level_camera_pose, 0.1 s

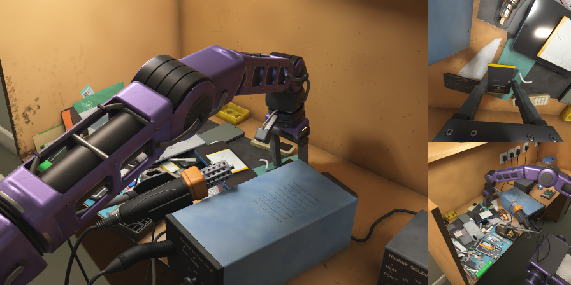R 163 688 974, 14 98 16, -73 -1 68, 57. Camera 1493, 0 54 84, 100 -1 0
R541672493514598516427499568057

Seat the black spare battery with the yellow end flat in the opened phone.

R541672493514598516427499568019
